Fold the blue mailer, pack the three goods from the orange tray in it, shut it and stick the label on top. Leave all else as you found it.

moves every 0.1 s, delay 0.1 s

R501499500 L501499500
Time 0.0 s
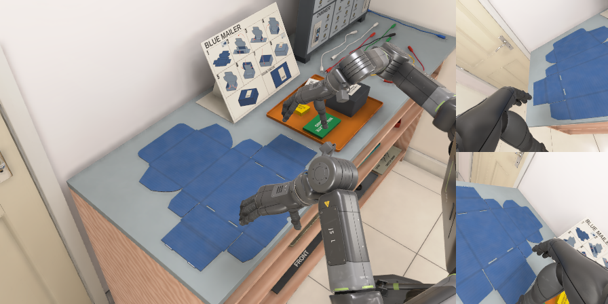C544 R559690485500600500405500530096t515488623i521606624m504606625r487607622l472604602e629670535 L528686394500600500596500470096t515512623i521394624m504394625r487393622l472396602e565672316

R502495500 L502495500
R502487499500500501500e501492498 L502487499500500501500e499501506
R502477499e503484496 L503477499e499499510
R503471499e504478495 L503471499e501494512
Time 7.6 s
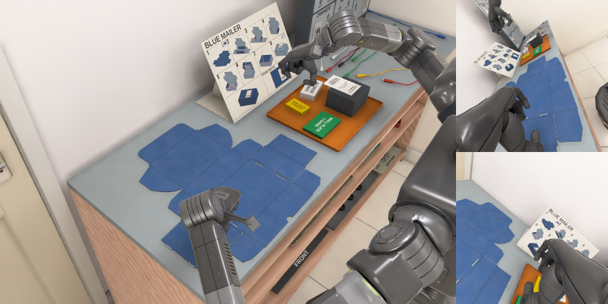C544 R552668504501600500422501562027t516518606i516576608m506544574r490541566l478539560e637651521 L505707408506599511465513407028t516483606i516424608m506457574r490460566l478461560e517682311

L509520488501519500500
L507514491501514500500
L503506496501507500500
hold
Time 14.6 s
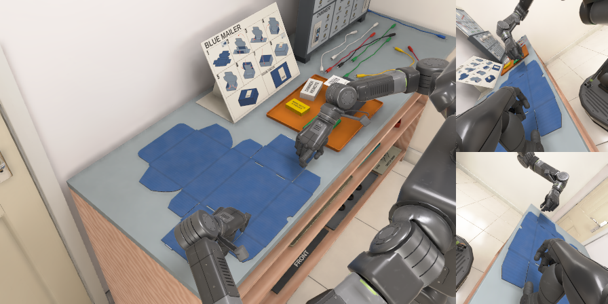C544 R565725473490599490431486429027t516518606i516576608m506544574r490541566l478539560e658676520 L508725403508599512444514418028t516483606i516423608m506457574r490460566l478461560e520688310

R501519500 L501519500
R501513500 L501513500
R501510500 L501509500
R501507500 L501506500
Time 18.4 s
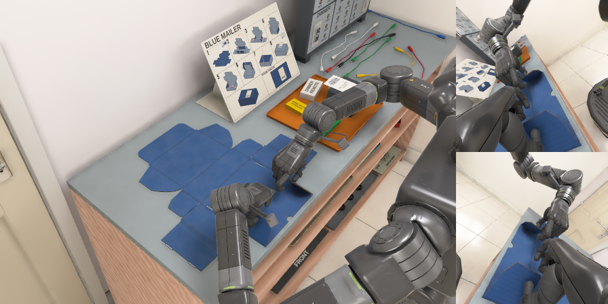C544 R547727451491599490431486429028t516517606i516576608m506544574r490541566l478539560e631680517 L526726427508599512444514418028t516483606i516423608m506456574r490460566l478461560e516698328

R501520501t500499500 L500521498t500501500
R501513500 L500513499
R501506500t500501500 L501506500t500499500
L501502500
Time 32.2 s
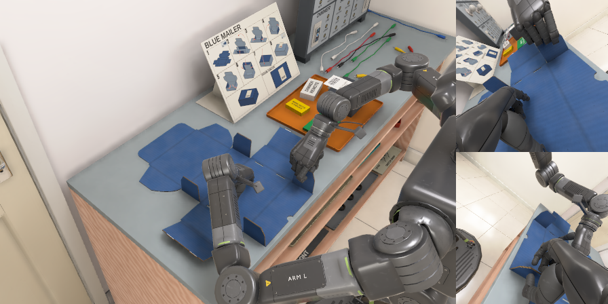C544 R561721459500600500434500425008t518531606i518564608m506544575r490540566l479539560e640670521 L513731449499600500451499413073t515513623i515394623m506456575r490460566l478461560e512698356

hold
R498500502 Lt500498501
hold
hold
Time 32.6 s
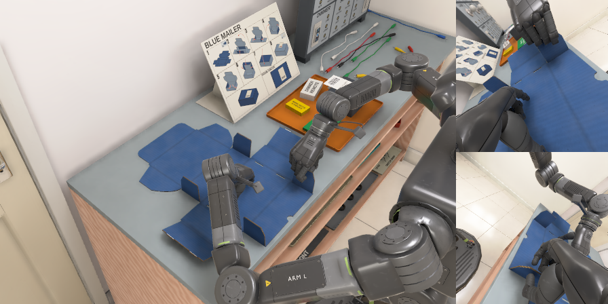C544 R561721459500600500434500425008t518531606i518564608m506544575r490540566l479539560e640670521 L513731449499600500451500413073t515513623i515394623m506456575r490460566l478461560e512698356

R500499501 Lt500497501i500502501
Li500504501
Li500506502
Li500507502
Rt500502500i500497500 Li501508503
Rt500505500i500495500 Li501510503
Ri500495500 Li501511503
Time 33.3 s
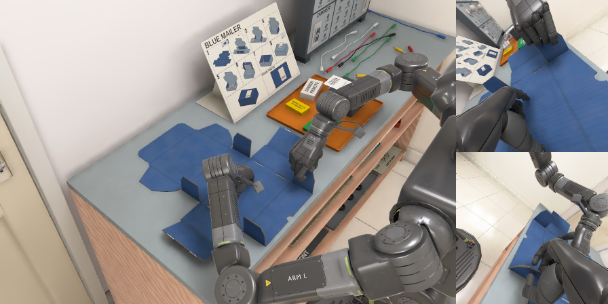C544 R561721459500600500434500425006t518532606i518562608m506544575r490540566l479539560e640670521 L513731449499600500451500413073t515513623i515395624m506456575r490460566l478461560e512698356

Ri501495500 Lt500496501i501511503
Ri501495500 Li501512503
Rt500497500i501495500
Rt500496500i500495500 Lt500496501i501513503
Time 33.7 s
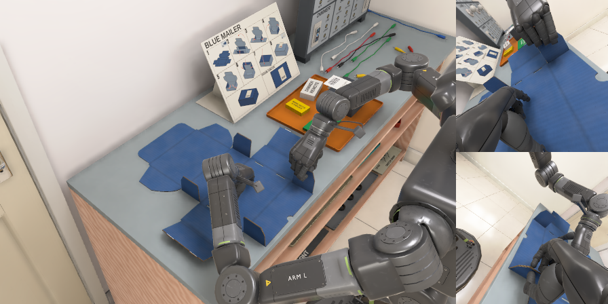C544 R561721459500600500434500425000t518535606i519556608m506544574r490540566l479539560e640670521 L514731450499600500451500413072t515513623i515396624m506456575r490460566l478461560e512698356

Rt500500499i500499499
Rt500506498i500497497m500500498r500500498l500500498
Rt500501500i500498500m500500499r499500500l500500499 Lt500496500
Rt500504501m500500501
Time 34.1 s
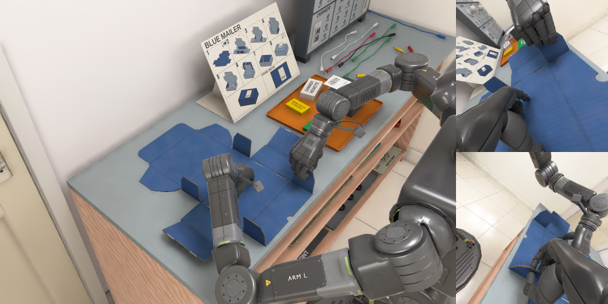C544 R561721459500600500434500425000t518536605i519552606m506544573r490540565l479539559e640670521 L514731450499600500451500413071t515512623i515396624m506456575r490460566l478461560e512698356

Rt500503499i500498499m500500501r499500500
Rt501508496i501494495m500500497r500500497l500501498
Rt501511493i502490492l501500497
R498499501i502490493m500500497r501500497l501501497
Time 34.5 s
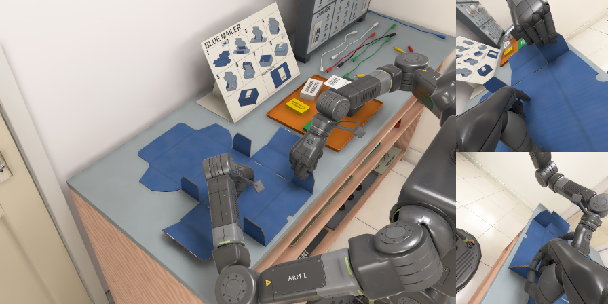C544 R561721459500600500434500425000t518537606i519552607m506544572r490540564l478540558e640670521 L514731450499600500451500413069t515510622i515396624m506456575r490460566l478461560e512698356

R494496503t501511494i502489493m500500497r500500497l501501498
R489493507m500500497r500500497l501501498
R484491512m500500497r500500497l500500498
R480492516m500500497r500501497l500500498 Lt501498501
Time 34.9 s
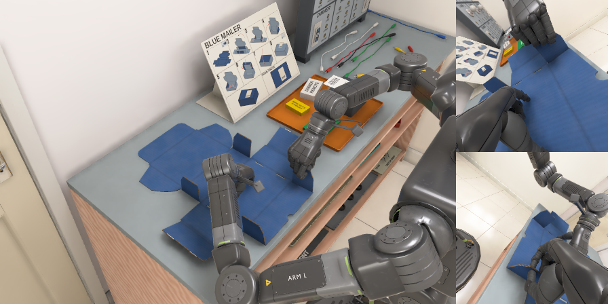C544 R558720461499600499434499425000t518538605i520552607m506544568r490540561l479540555e638669520 L514731450499600500451500413069t515510622i515396624m506456575r490460566l478461560e512698356

R476495520
R474498522m500500497r500501498l500501498e486497497
R474504522
R476509521
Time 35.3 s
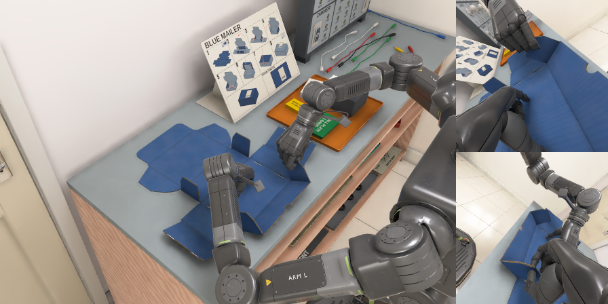C544 R549718468500600499434499425000t518538605i520552607m506544565r490541558l478541552e633669519 L514731450499600500451500413068t515509623i514397624m506456575r490460566l478461560e512698356

R478515519m500501498r500501499l500501499
R481518516 Li503512503
R485518513
R489516510r499501499
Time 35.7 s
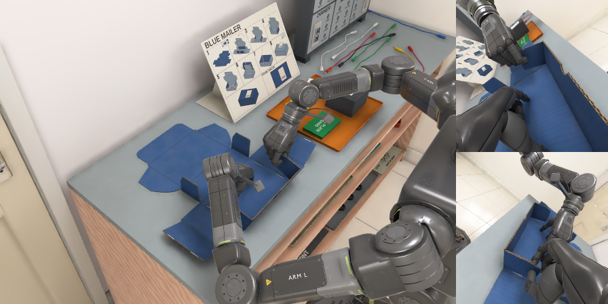C544 R541723475500600499434499425000t518538605i520552607m506545562r490542557l478542551e628672517 L514731450499600500451500413068t515509623i514397624m506456575r490460566l478461560e512698356

R494511506
Li503512503
hold
hold
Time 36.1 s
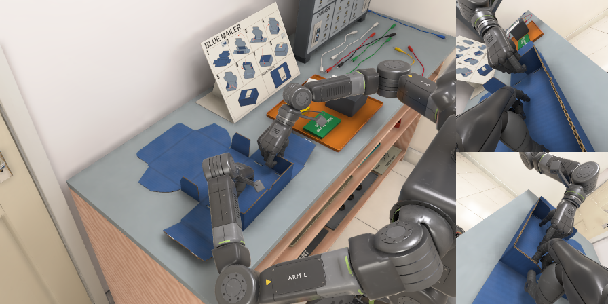C544 R539726477500600500434499425000t518538605i520552607m506545562r490543556l478542551e627674517 L513731450499600500452500413068t516509623i515397624m506456575r490460566l478461560e512698356

hold
hold
Li503512503
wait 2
R500500500t501508496i501491494
R500499500t500503499i500497498
R500498500t500499500i500501500
R499497500
R499497500t500498500i500502500
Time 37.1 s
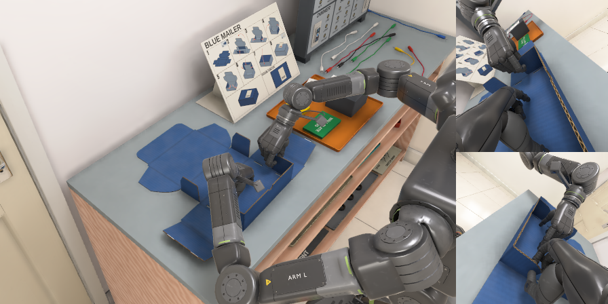C544 R539726477500600500434499425000t518537606i520552607m506545562r490543556l478542551e627673517 L513731450499600500452500412068t516509623i515397624m506456575r490460566l478461560e512698356

R498496502501500500500t500497500i500503500 Li503512503
R489489509505499505500t500494501i500508500m500500502r500499501l500499501
R479482517509499510500t500494501i499509501m500499506r500497503l500500503
R474480521511499512500t499497501i498507501m500500507r500498506l500499504e494488500
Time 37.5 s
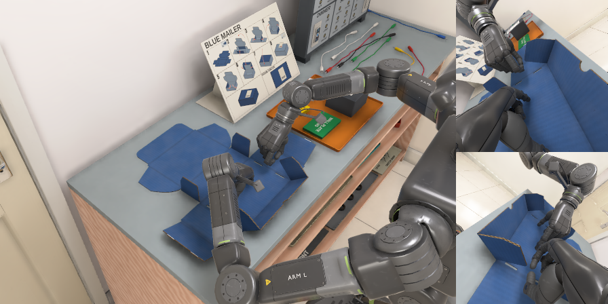C544 R537724478497600503434500425002t518533606i520556607m506545563r490542556l478542551e626672517 L513731450499600500452500412068t516509623i515397624m506456575r490460566l478461560e512698356

R473480523511500513500m500500506r500499504l501498505e494488500
R472483523510500512500m500500506r500500503e492492499
R471486524509499510500r500500502l500500502e489496497
R470493525506499506500r500500502l500500502e483500493 Le499498502
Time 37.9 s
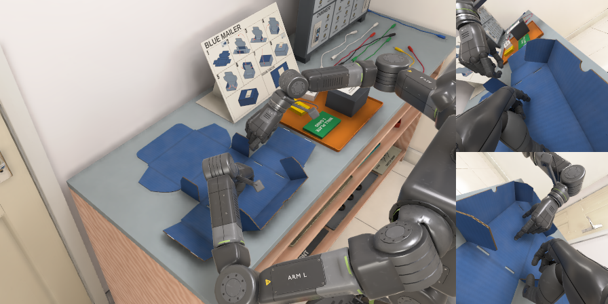C544 R523715489478596518435500424008t517530607i518563608m506544572r490540562l478540557e622668516 L513731450499600500452500412068t516509623i515397624m506456575r490460566l478461560e512698356

R470499525m500500501r500500502e479501490 Lt499499500
R474507521501500501500r500500502
R478512518r500500502
R486517512l501499501
